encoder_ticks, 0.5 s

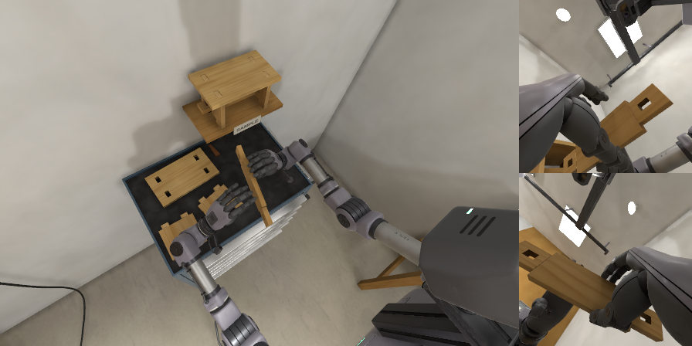R joints 47 2 47 128 -93 -93, 597 -7 261, 0 100 0, -14 0 99, 55, tips 15 13 125, 24 84 125, 5 83 125, -14 83 122, -36 84 110. L joints 30 9 76 135 -85 -81, 531 58 257, 0 -100 0, 9 0 -100, 94, tips 15 8 124, 25 -98 127, 5 -102 125, -16 -102 122, -39 -100 104. Torso joints 568. Base. Camera 330 259 1001, 32 -35 -88, -57 -81 11
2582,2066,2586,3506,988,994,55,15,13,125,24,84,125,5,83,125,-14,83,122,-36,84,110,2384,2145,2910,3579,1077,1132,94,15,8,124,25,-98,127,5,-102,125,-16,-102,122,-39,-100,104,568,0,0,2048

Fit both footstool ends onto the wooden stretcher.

2582,2066,2585,3505,988,995,40,21,65,104,21,52,118,5,67,122,-13,74,121,-36,84,110,2484,2114,2745,3569,943,1147,81,15,1,125,25,-99,126,5,-94,125,-15,-94,122,-39,-99,105,568,0,0,2048
